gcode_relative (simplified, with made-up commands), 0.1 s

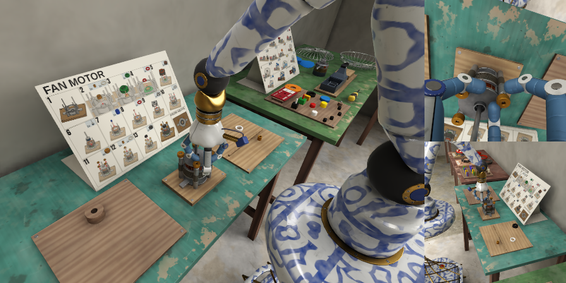R 413 144 98, 0 0 -100, 8 100 0, 31, tips 0 -22 132, 19 11 133, -23 11 134. Base. Camera 65 449 542, 58 -54 -62, -63 -77 8

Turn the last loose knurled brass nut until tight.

G91 G1 X-6.8 Y2.1 Z-0.4 A0.0 B0.0 C0.0 S27.7
